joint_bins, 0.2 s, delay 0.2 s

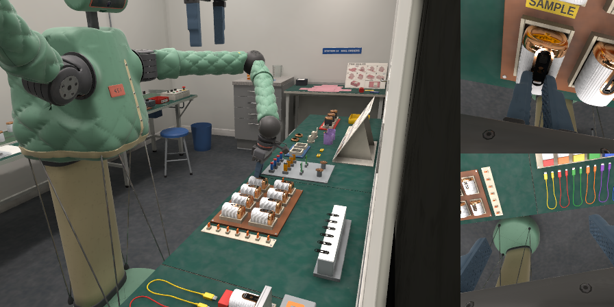R joints -19 131 31 105 129 -85 31, 675 -401 615, 0 0 -100, 0 -100 0, 110. L joints 90 46 -116 115 -89 73 -119, 612 197 76, -23 2 -97, -9 -100 0, 13. Torso joints 738. Camera 958 -1064 624, -33 89 -33, 94 34 -3

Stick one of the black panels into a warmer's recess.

128 128 128 128 128 128 128 255 128 128 128 128 128 128 128 21 128
